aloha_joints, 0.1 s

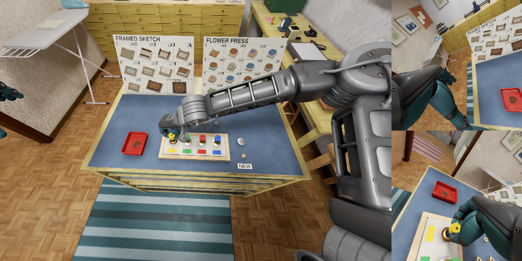R joints 117 37 -122 112 -100 37 -140, 519 -48 948, 0 -1 -100, 74 67 -1, 18, tips 15 30 124, 24 62 125, 6 64 125, -10 43 56. L joints 99 53 -61 98 75 -98 40, 560 272 1213, 0 0 -100, -100 0 0, 96, tips 15 12 123, 21 -106 124, 4 -106 125, -13 -107 122. Torso joints 521. Base. Head -24 58. Camera 223 -28 1431, 49 -22 -85, -41 -91 0
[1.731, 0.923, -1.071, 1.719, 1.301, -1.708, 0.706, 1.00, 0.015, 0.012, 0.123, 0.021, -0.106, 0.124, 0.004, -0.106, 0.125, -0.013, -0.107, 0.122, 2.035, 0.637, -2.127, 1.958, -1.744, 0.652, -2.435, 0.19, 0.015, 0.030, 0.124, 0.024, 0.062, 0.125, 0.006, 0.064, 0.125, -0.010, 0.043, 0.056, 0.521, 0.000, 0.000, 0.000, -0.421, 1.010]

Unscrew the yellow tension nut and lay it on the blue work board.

[1.731, 0.923, -1.071, 1.718, 1.301, -1.709, 0.705, 1.00, 0.015, 0.012, 0.123, 0.021, -0.106, 0.124, 0.004, -0.106, 0.125, -0.013, -0.107, 0.122, 2.017, 0.657, -2.112, 1.936, -1.642, 0.617, -2.625, 0.04, 0.017, 0.050, 0.118, 0.022, 0.051, 0.121, 0.006, 0.054, 0.121, -0.010, 0.042, 0.056, 0.521, 0.000, 0.000, 0.000, -0.421, 1.010]
